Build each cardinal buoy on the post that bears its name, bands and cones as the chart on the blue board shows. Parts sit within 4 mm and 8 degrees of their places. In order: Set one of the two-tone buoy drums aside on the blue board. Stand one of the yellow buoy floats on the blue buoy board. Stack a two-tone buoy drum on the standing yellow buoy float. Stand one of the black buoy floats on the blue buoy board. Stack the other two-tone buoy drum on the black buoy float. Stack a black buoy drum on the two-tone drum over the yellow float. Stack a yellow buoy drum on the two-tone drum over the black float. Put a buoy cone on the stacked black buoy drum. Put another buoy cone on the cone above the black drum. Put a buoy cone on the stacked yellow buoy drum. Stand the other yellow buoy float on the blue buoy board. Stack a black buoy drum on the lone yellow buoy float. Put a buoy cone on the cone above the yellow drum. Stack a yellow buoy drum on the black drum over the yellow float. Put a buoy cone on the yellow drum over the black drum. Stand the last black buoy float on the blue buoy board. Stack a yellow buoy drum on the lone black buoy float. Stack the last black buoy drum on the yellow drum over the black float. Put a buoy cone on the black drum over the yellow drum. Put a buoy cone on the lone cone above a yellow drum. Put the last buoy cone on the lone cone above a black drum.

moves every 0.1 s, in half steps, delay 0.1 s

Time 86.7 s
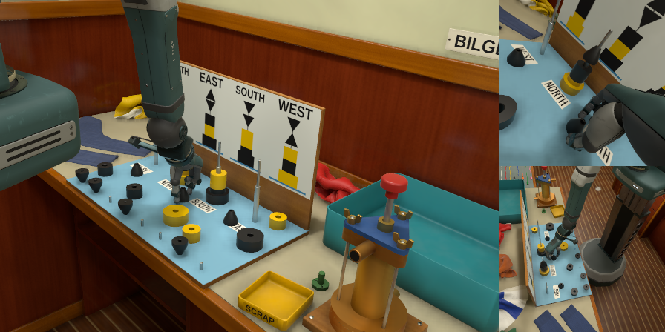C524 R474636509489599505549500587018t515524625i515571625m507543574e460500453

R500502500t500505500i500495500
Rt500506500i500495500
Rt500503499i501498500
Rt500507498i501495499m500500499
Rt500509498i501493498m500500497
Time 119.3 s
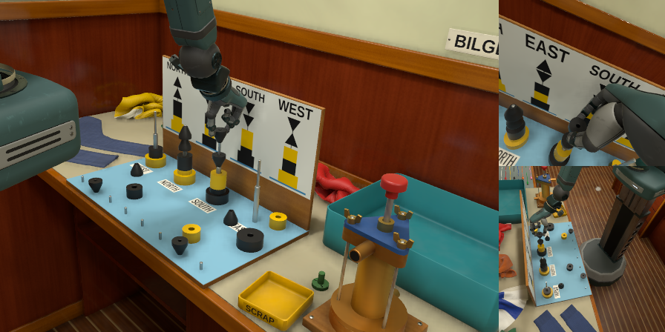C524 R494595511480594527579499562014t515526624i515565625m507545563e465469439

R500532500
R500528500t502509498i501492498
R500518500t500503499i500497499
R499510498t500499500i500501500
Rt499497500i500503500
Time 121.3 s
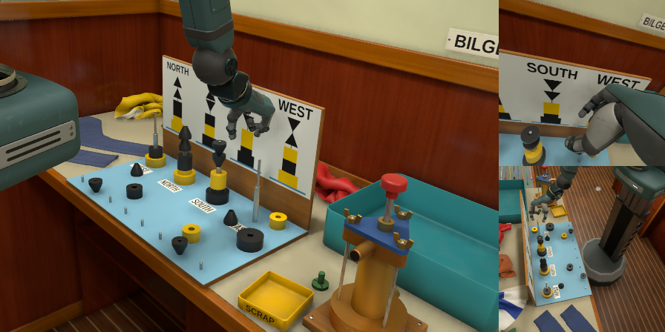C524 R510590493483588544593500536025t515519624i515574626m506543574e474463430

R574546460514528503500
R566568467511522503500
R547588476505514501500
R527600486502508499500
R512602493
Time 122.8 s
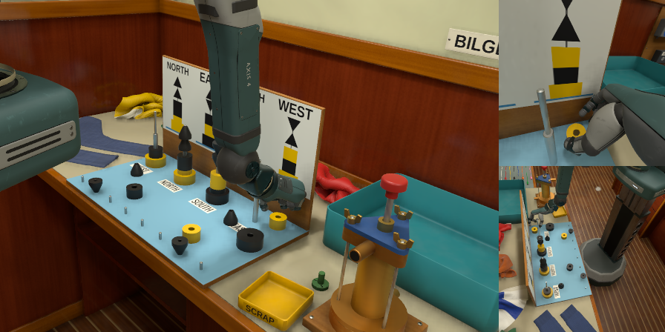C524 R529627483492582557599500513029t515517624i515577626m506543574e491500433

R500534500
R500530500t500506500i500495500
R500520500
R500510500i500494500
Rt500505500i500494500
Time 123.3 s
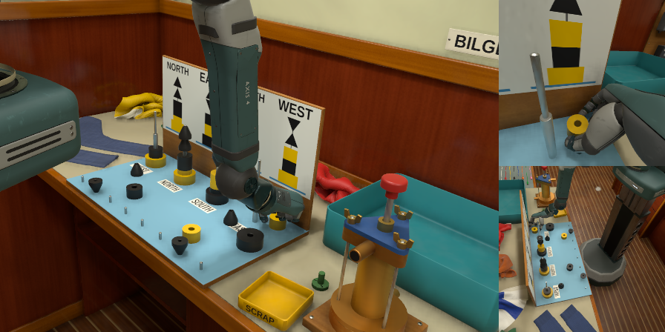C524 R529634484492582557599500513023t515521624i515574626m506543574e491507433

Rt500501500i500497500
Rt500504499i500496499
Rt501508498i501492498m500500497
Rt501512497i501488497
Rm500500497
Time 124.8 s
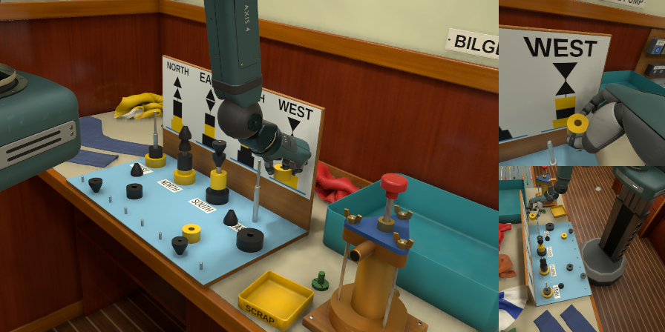C524 R528602483493582557599500513019t515523624i515571625m506544565e486476428

R456454482498496501500
R439478507500490500500
R428494539500484500500
R423502565500480500500
R423504577500478500500
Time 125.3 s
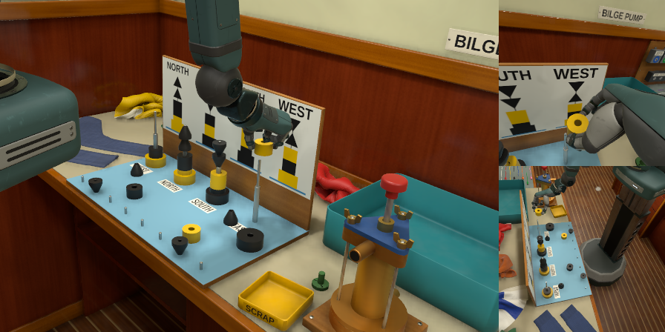C524 R516590483489582556598500520019t515523624i515571625m506545563e478464427

R426504582500478500500
R429504583500478500500
R427504584500480500500
R425504585501480502500
R427504584500480500500
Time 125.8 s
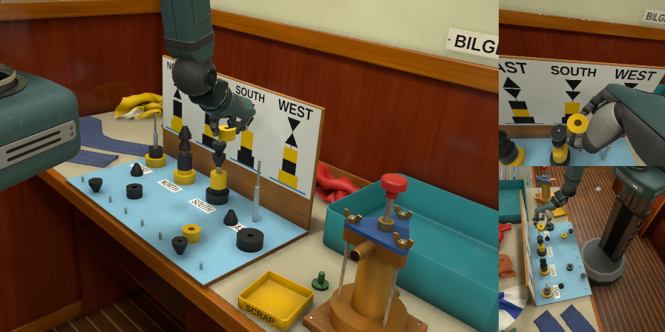C524 R496592504478582553592500539019t515523624i515571625m506545563e468467437

R429504583500480500500
R427504584500482500500
R427502584501482502500
R428504581501484502500
R428502581502484499500
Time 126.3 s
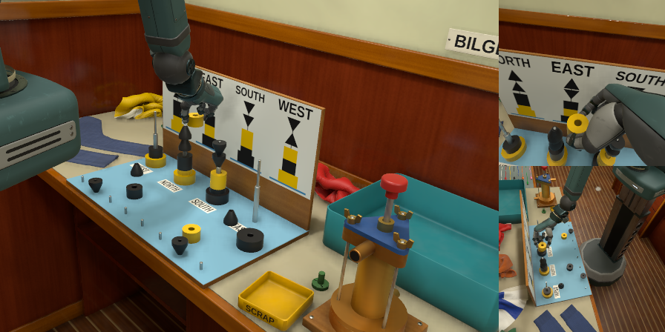C524 R477593526469582548584500554019t515523624i515571625m506545563e457473445

R428504581502484499500
R428504581500484500500
R430502577500486500500
R438502571500488500500
R450502556501492502500
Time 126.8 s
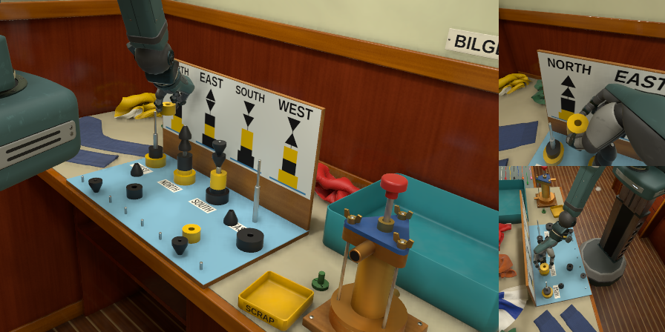C524 R458594547463582543575500566019t515523624i515571625m506545563e447482452

R464502541503494501500
R482500520
R494500506500498500500
R500498500500500500500
hold
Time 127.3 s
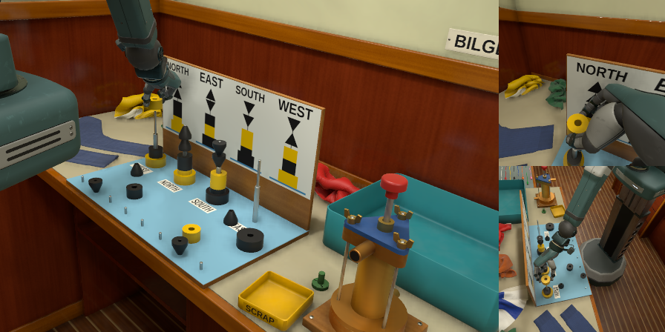C524 R450594556460582541572500569019t515523624i515571625m506545563e443487454

hold
R500510500
R499522503
R499536503
R500546500
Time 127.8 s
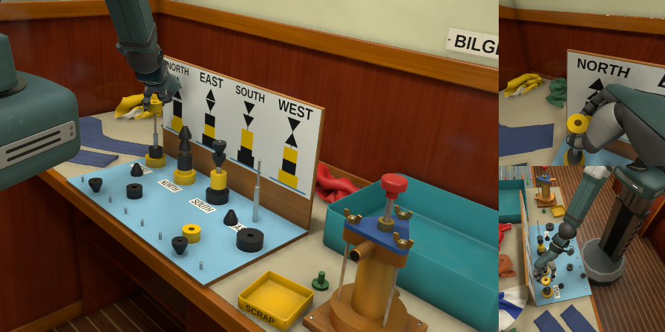C524 R450598556460582541572500569019t515523624i515571625m506545563e443489455

R499556498
R500562500
R502556499
R502544499
R502542499
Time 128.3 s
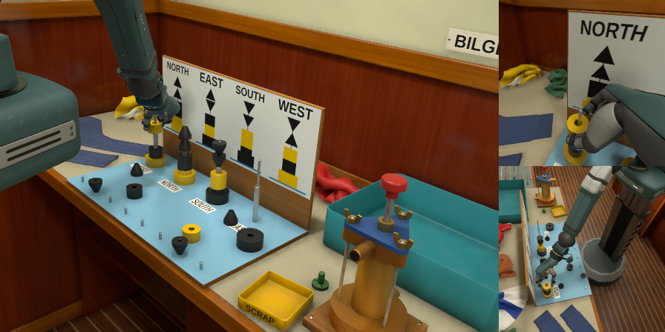C524 R450612556460582541572500569019t515523624i515571625m506545563e443502457

R502546499
R500544500
R500532500t500509498i501491498
R500520500t500503500i500497500
R500510500t500499500i500501500
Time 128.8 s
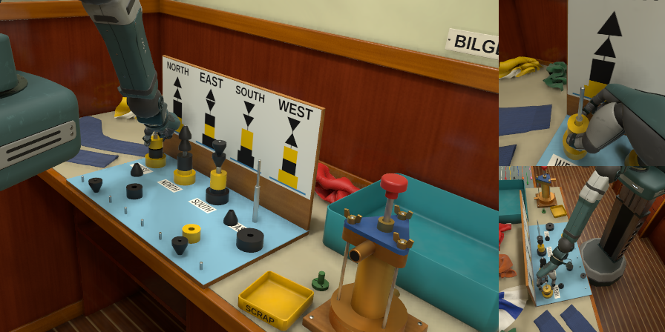C524 R450622556460582541572500569019t514523624i515571625m506545563e443512457

Rt500497500i500503500
Rt500495500i500505500
Rt500493500i500506500m500499505
Rt501495500i501503500m500498507
Rt501498500m500498507
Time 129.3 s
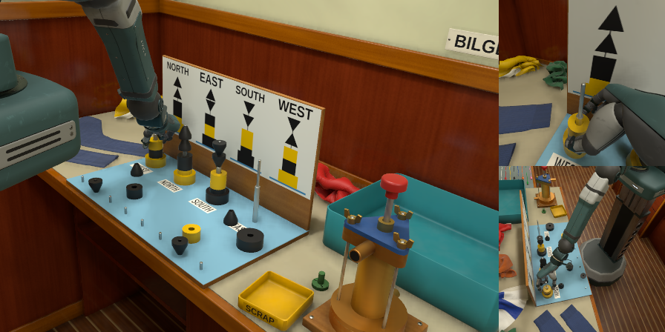C524 R450623556460582541572500569028t514517625i515577625m506544565e443514457

R500494500m500500506
R500474500m500501504
R502446499t500501500m500501503
R502418496t500505500i500496500
R505402492t500503500i499497500m500500501
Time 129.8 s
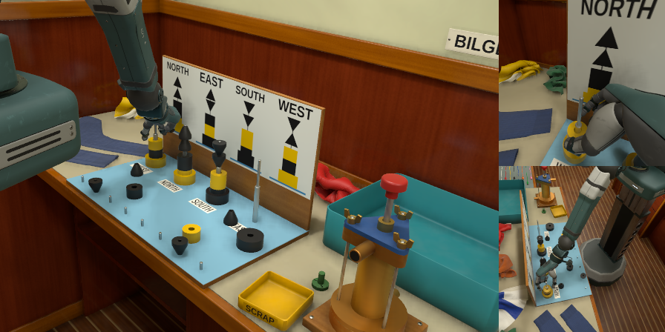C524 R450615556460582542572500569029t515517624i516577625m506543573e444508457

R518410480499502498500t500505500i500496500
R534430460495502496500t500500499i500499500
R550456439491502494500t500499500
R561478423489502490500
R565490414487500489500
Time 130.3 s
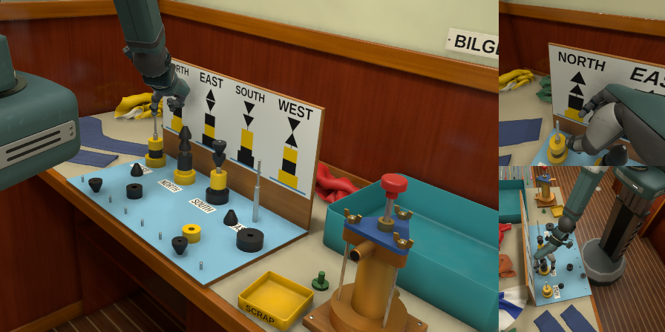C524 R459597546464585539573500568024t515520624i515574625m506543574e447485453

R567494413486498488500
R565496411485496486500
R565496411483496484500
R565494411483494484500
R565494411483494484500
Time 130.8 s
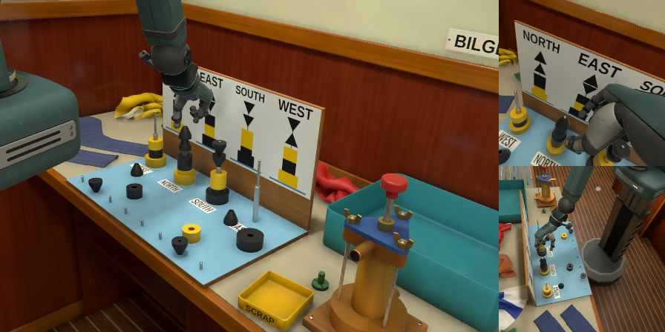C524 R476595522475593527572499570025t515519624i515574625m506543574e455472446

R565496411483494484500
R565496411485496486500
R565498414486496488500
R563504415486498488500
R558522423489500490500
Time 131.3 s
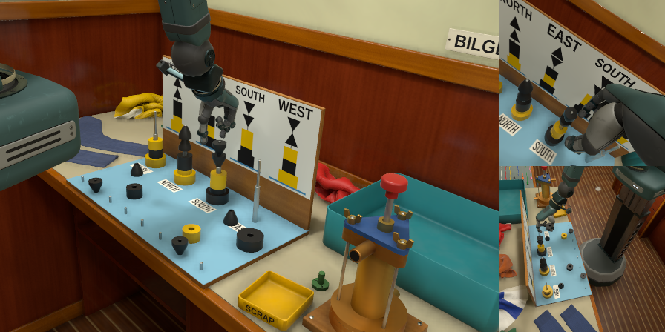C524 R493595499486598514569499573025t515519624i515574625m506543574e464464437

R550544432493502492500
R537568452495504496500
R525586471
R512598486499502498500
R504598495
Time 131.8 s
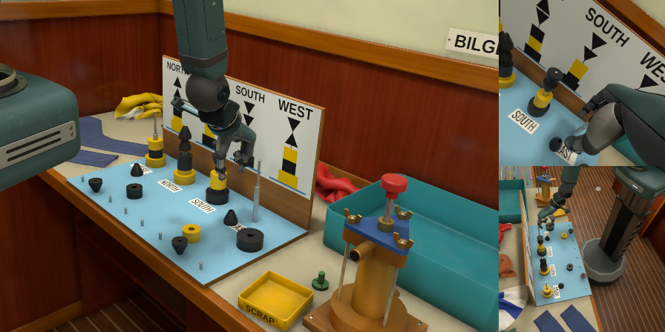C524 R503611486491599509570500571025t515519624i515574625m506543574e474472436

R501578497
R502554499
R502528499
hold
hold
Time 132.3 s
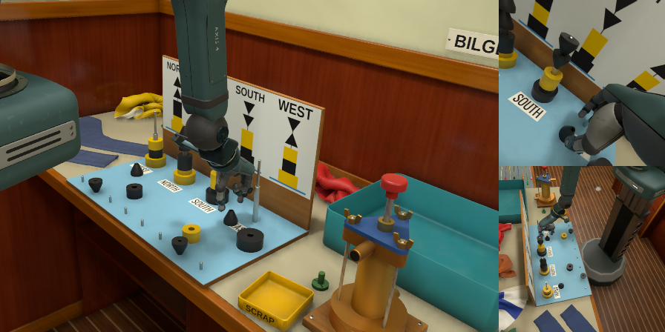C524 R503626485491599509570500571025t515519624i515574625m506543574e478489441

hold
R499520498
R499538498498498501500
R500544500
R501536502t500505500i500495500
R500524500
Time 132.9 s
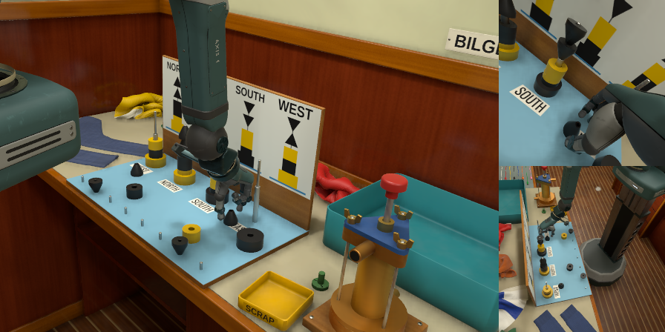C524 R503632485491599508570501572025t515519624i515574625m506543574e479494442

R501512497t500505500i500495500
Rt500505500i500495500
R500500500500500500500t500504500i500495500
Rt500505500i500495500
Rt500502499i500498499
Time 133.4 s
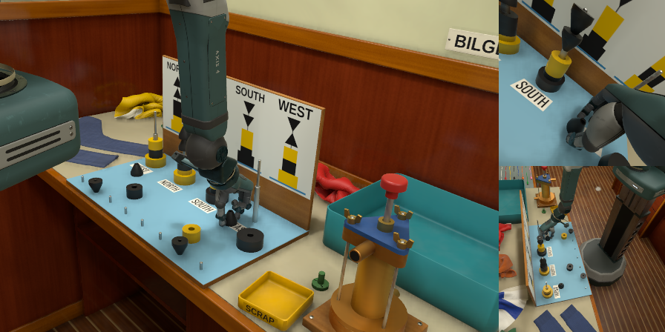C524 R503636485491599508570500572016t515524625i516567626m506543574e479498442

Rt500506498i500495498m500500498
Rt500507498i500494498m500500497
Rm500500497
Ri501494499m500500497
R500496500m500500497
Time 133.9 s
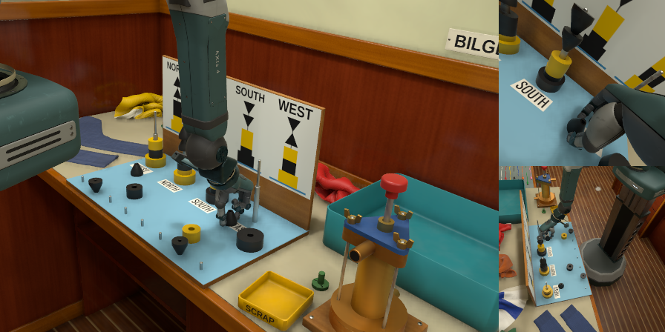C524 R503636485491599508570500572014t515525624i515566625m506543571e479498442

R498480497502500499500m500500497
R490466492
R473464479500498500500m500500497
R455468476500496500500
R442470500500490500500
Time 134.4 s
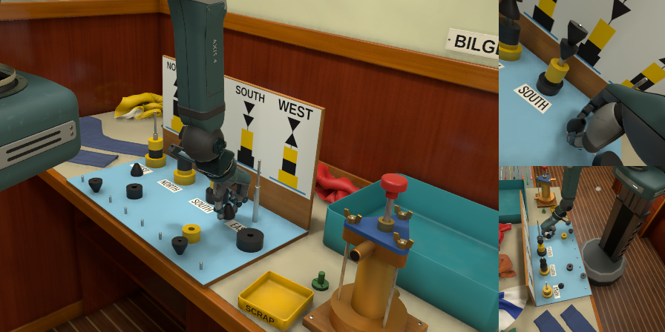C524 R500630483492599509569500572014t515525624i515566625m506544567e478492442

R435466532500484500500t501507499m500501498
R435464558500480500500
R436462572500480500500
R438460579500480500500
R438462579498482501500
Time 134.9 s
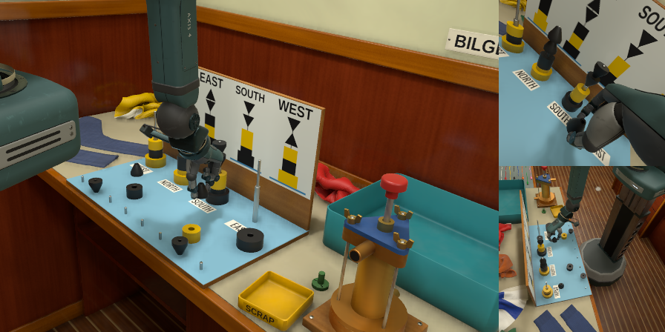C524 R485621492491599508559499581015t515526624i515566625m506545564e467483445

R438460582500482500500
R437462581500484500500
R437462581501484502500
R438462579500484500500
R438460579500484500500
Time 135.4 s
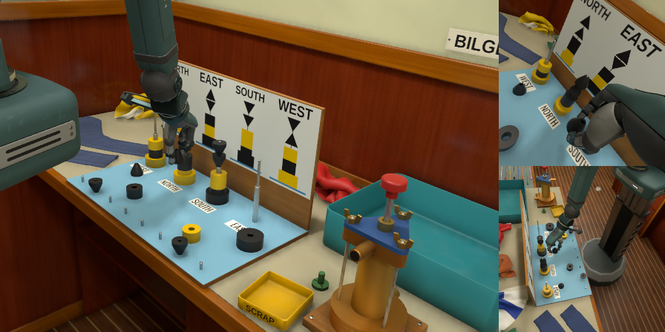C524 R469611513489599506545500589015t515526624i515566625m506545564e454478449

R438460579500486500500
R438460579501488502500
R440462578501488502500
R445464583502488499500
R450466584502490499500
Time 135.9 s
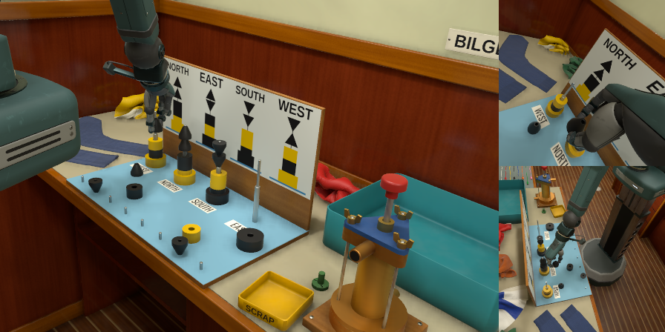C524 R453601534488599504533500594015t515526624i515566625m506545564e444478451

R469474584500494500500
R492484580
R511496561
R522502540502502499500
R517502520
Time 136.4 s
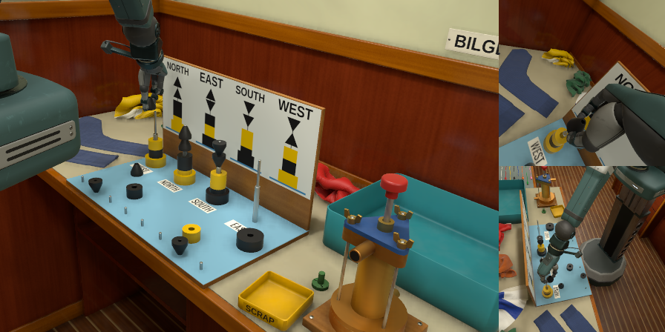C524 R448595554488599503528501596015t515526624i515566625m506545564e441489455

hold
hold
hold
R500508500501502502500
R500514500
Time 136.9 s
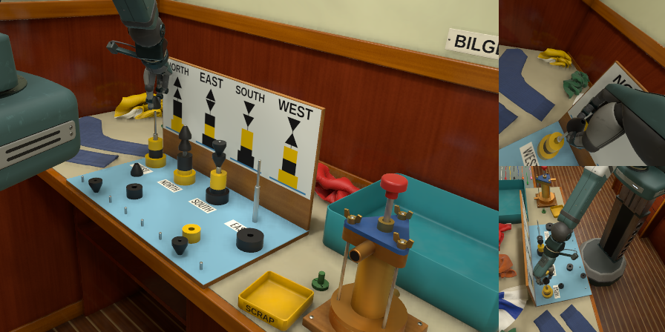C524 R450596557489599504529500596015t515526624i515566625m506545564e442491456

R500518500
R500520500
R500526500
R500536500
R500550500
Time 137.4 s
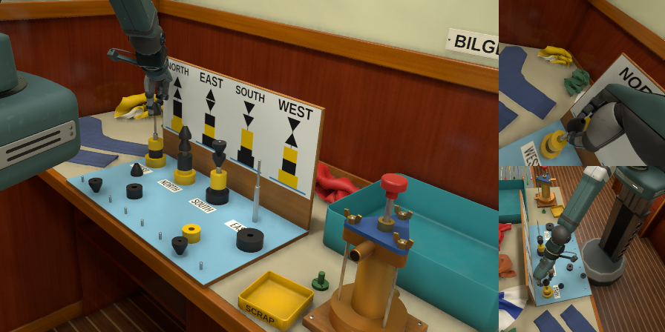C524 R450601557488599504529500596014t515526624i515566625m506545564e442496456

R500558500
R500552500
R500538500t500504499i500495499
R499520498t500502500i500498500
R500508500t500499500i500501500
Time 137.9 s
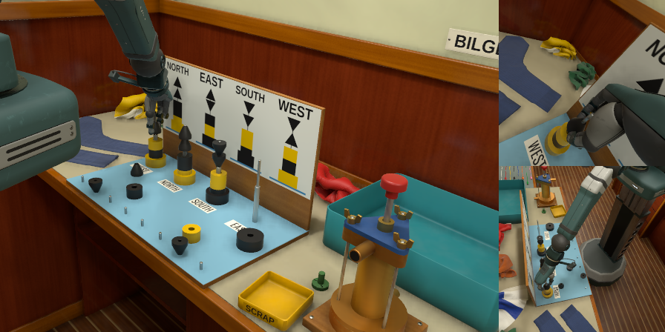C524 R450613557488599504529500596015t515526624i515566625m506545564e442507458

Rt500497500i500503500
Rt500495500i500505500
Rt500494500i500507500m500499504
Rt500496500i500505500m500499507
Rm500499507
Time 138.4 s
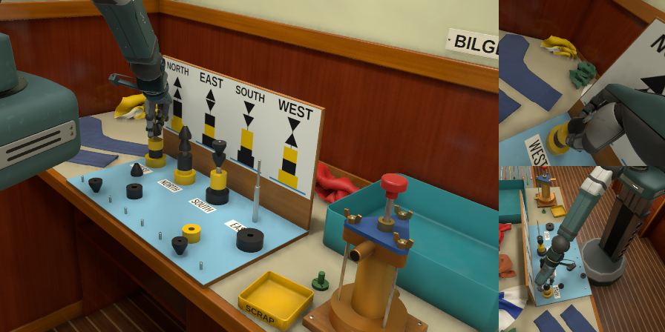C524 R450615557488599504529500596022t515521624i515572626m506544565e442508458

R500496500m500500505
R500474500m500500503
R499448498t500495500i500505500m500500502
R489428490t500488500i500512500
R477424477
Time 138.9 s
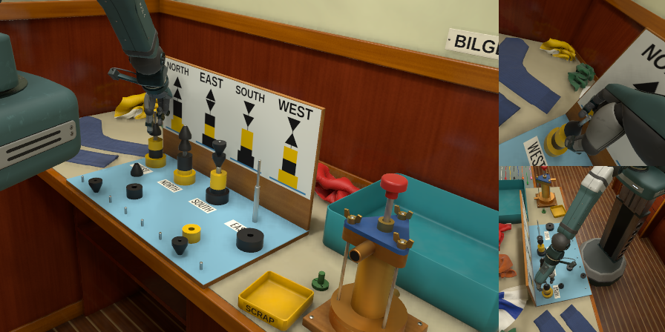C524 R450609557488599504529499596026t515518624i515575626m506543573e442503457

R458438458499498503500
R447458439500498504500
R460482426501502506500
R486498419501508506500
R522514417501516509500m500500501
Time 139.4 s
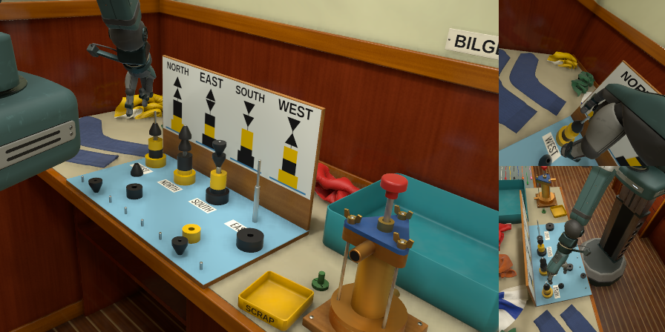C524 R440596544485599506529499596042t515507624i515586626m506543574e438480453

R550524416501522509500
R568530419503526510500
R575530424503528510500
R580532424503530510500
R580532424506532510500
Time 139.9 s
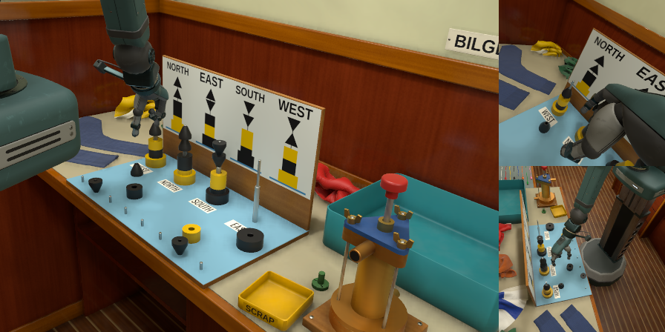C524 R452601523479597512548499588043t515507624i515586626m506543575e445474449

R580534424506532510500
R582534422505532509500
R582532422507532508500
R582532422509534506500
R579532422509534506500
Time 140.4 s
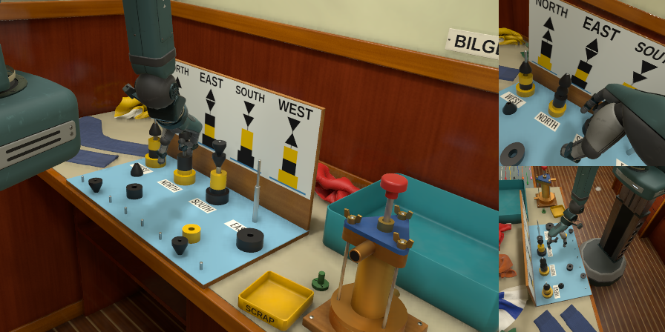C524 R473610503476594525571500570043t515507624i515586626m506543575e459476446

R579532422509534506500
R581532421509534506500
R581532421508534505500
R579532422508532502500
R579532422508532502500
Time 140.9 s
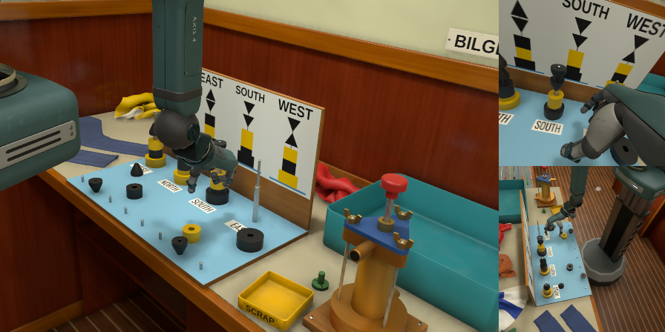C524 R493618484480590539590500545043t515507624i515586626m506543575e475484441

R575532424507530503500
R570528430505528501500
R556522442504522500500
R541516459502514499500
R522508478500508500500
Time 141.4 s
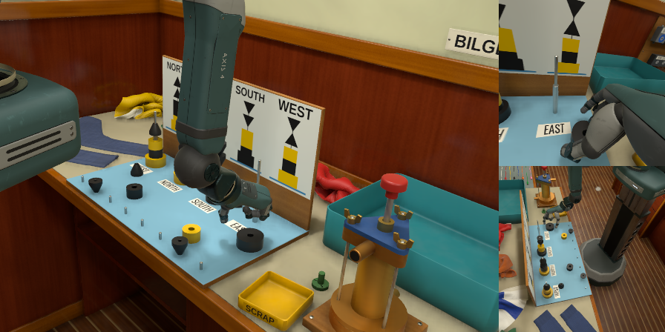C524 R511625466490587549598500520043t515507624i515586626m506543575e490493432

hold
R503500498
R502500499
hold
hold
R500516500
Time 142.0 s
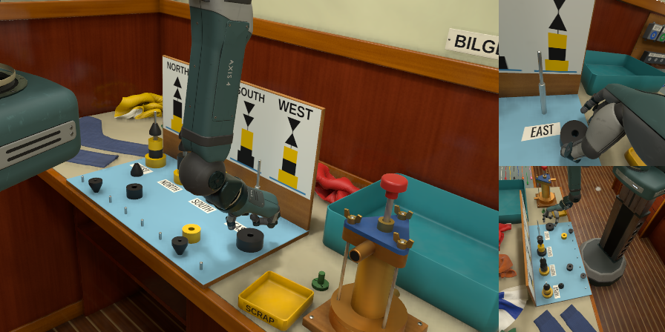C524 R514627463492587549599500517043t515507624i515586626m506543575e492494431

R500532500
R500536500
R500530500t500504500i500496500
R500520500
R500510500t500504500i500496500
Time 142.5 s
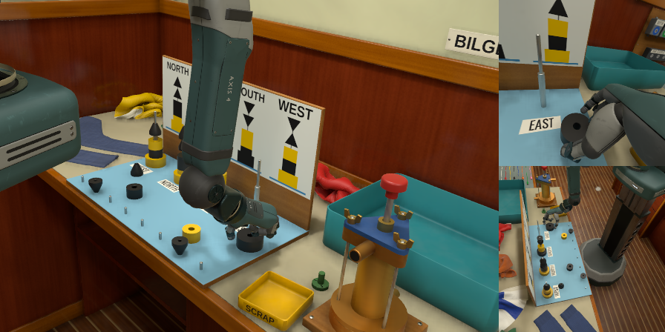C524 R514633463492587549599500517042t515508624i515586626m506543575e492501431

Rt500504500i500495500
Rt500504500i500495500
Ri500495500
Rt500499500i500499500
Rt501505500i501494500m500500499
Rt501510499i501489499m500500497
R500496500t501514498i501487498
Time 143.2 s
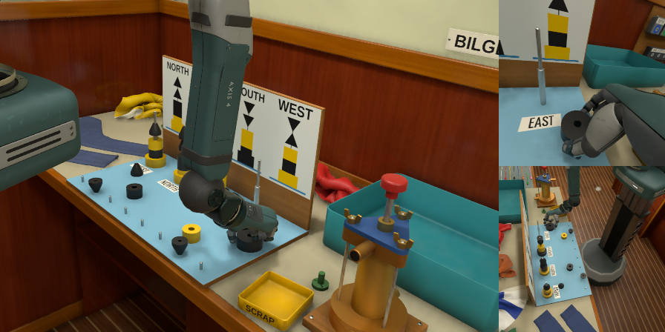C524 R514635463492587549599500517033t515512625i515578626m506543574e492502431

R502474499m500500497
R502446499t500515498i501486497m500500497
R500416500m500500497
R499398503m500500497
R502392508
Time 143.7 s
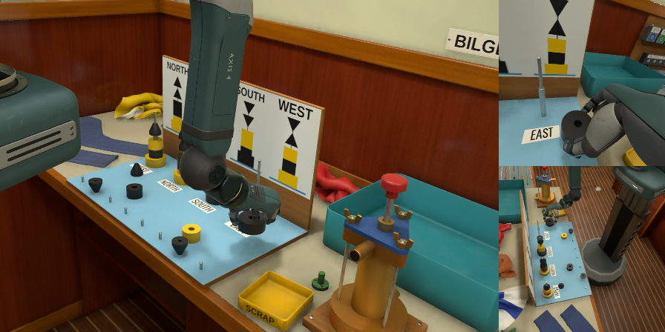C524 R514621463492587549599500517032t515514624i515577625m506543569e491492430

R506392517500498500500m500500497
R516402537500496500500
R522416559500494500500i502486498m500500497
R517444578500490500500
R507468589500488500500
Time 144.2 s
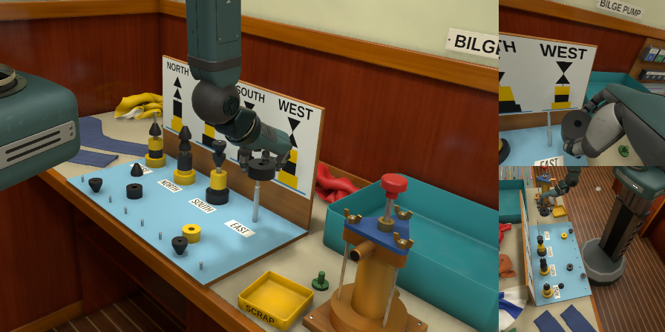C524 R518596473490587549598500520032t515514624i515577625m506543565e483467425

R497490577500488500500m500501498
R492500556500492500500
R493504527
R496502509500498500500
hold
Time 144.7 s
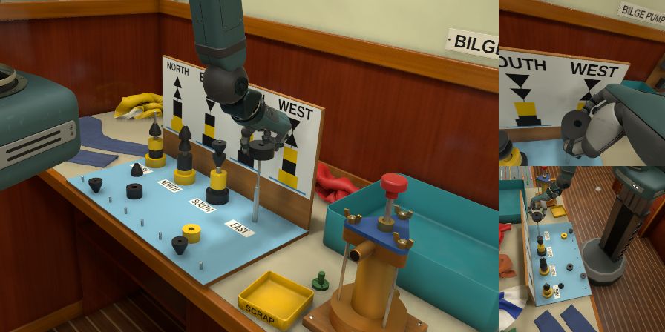C524 R517594487486587548596500527032t514514624i515577625m506544563e479467429

hold
R498510501t502514498i501486498m500501500
R497522502
R499538503502500499500
R500550500
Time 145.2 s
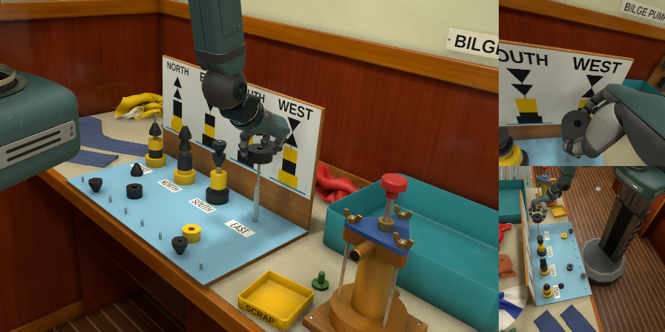C524 R517597488486587548596500528033t515514624i515578625m506545563e479469430

R500560500
R500564500
R499556498
R499546498
R500552500
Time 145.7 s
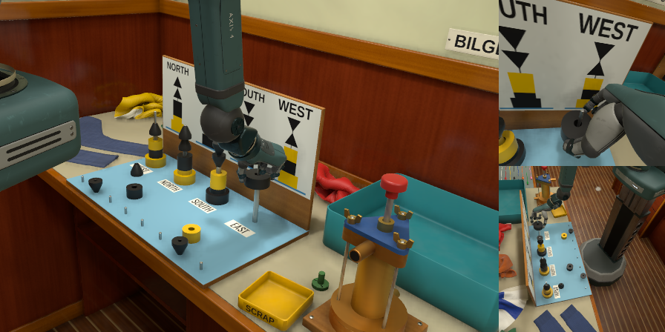C524 R517613488486586548596499528033t515514624i515578625m506545563e483482435

R500568500
R500578500
R500578500
R500562500
R500542500t502510499i501489499
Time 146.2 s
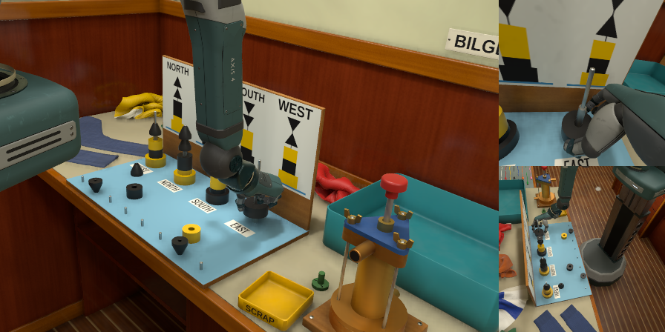C524 R517631488486587548596500528033t514514624i515578625m506545563e485499438

R500522500t500503500i500496500
R500510500t500499500i500501500
Rt500497500i500503500
Rt500495500i500505500
Rt500493500i500507500m500499505
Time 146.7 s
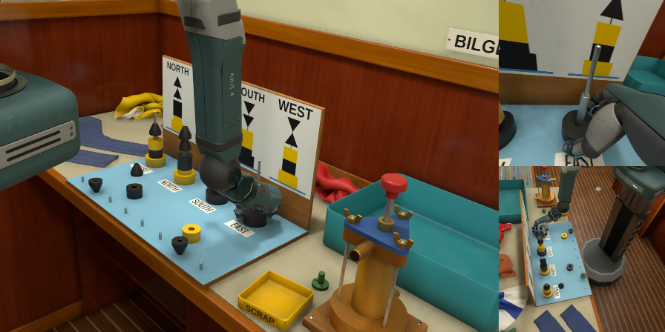C524 R517635488487586548596499528036t514512624i515581625m506545563e486505438

Rt501496500m500499506
Ri501503500m500500506
R500496500m500500506
R500480500m500499505
R501460497501502502500t500506500i500495500m500499504
